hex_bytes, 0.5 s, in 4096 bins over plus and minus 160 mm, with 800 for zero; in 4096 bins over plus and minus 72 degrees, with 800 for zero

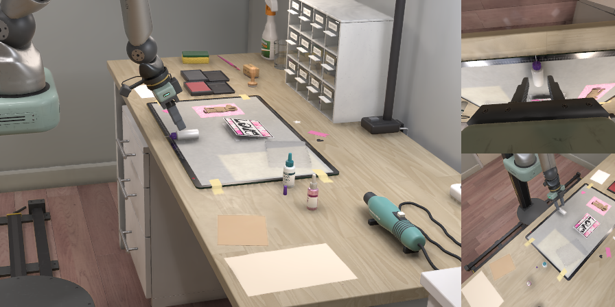R -120 691 1901, 40 91 12, -30 0 95, 38. Camera 742, 1 38 93, 100 -2 0

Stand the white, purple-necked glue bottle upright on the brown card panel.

8287F2991809802818A78
